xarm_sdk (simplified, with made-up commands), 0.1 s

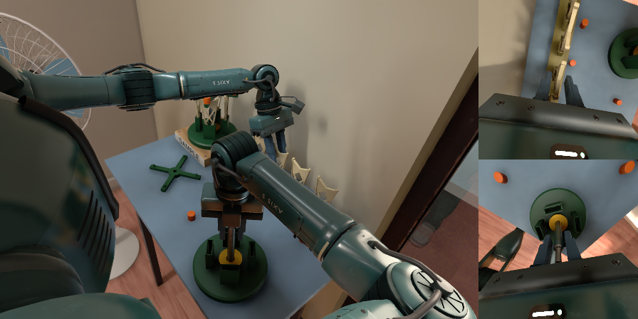R 358 11 927, 0 0 -100, 75 -66 0, 25. L 607 128 932, 0 -39 -92, -100 3 -1, 26. Base. Camera 120 -270 1430, 51 58 -64, 77 -63 4
right.set_servo_cartesian([357.8, 10.5, 927.4, 179.9, -0.3, 48.4])
right.set_gripper_position(193)
left.set_servo_cartesian([607.3, 127.7, 931.7, -179.6, -23.2, -91.7])
left.set_gripper_position(201)
base.move(0.0, 0.0, 0.0)

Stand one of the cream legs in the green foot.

right.set_servo_cartesian([357.9, 10.5, 927.3, 179.9, -0.3, 48.4])
left.set_servo_cartesian([607.3, 127.9, 932.6, -179.5, -23.2, -91.7])
left.set_gripper_position(0)
base.move(0.0, -0.1, 0.0)
